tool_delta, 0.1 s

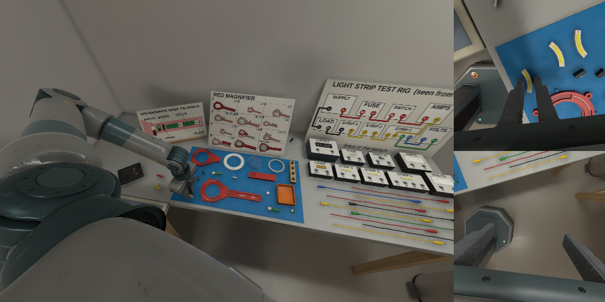R 573 325 20, 0 100 0, 84 0 -55, 128. L -171 736 363, 0 100 0, 39 0 92, 19. Base. Head 33 50. Camera 756, 0 77 64, 100 0 0

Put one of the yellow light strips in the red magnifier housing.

R500500500500500500500 L500500504 E499500
